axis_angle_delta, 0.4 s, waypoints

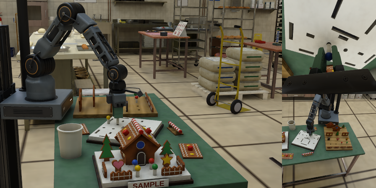R 450 -185 76, 1 0 -100, 30 -95 1, 17. Base. Camera 551 -1713 559, 0 97 -25, 100 0 1

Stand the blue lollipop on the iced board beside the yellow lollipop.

position: 0.0 -0.1 -1.3; rotation: 0.07 -0.02 -1.00 0.4; gripper: 1.2
base: 0.1 0.0 0.0
